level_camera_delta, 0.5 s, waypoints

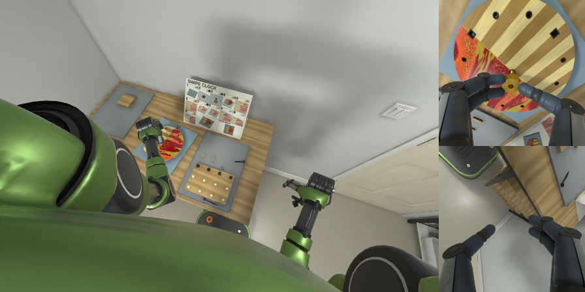R 358 850 181, -25 91 35, -52 -42 74, 56, tips 0 -37 145, 12 36 147, -12 36 147. L -354 885 505, 1 100 -4, -17 4 98, 18, tips 0 18 129, 12 -17 131, -12 -17 130. Base. Camera 1828, 0 89 46, 100 0 0

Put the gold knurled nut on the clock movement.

R500500500500500500501t500500500i500500500 L501531500500500500485t500496498i500504498m500504498 B500500500
